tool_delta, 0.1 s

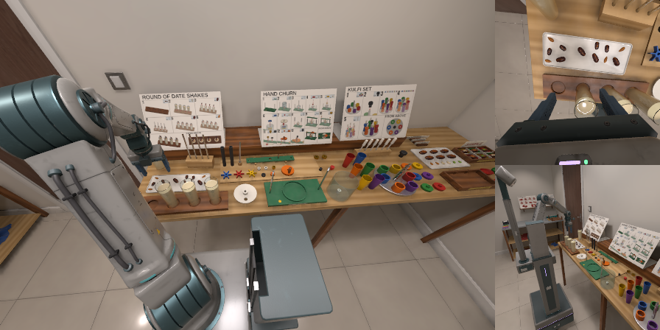R -386 543 482, 0 100 3, 97 -1 25, 84. Base. Head -95 47. Camera 736, 0 73 69, 100 0 0

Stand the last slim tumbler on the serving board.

R565480501500505498500 B500500500 E501500
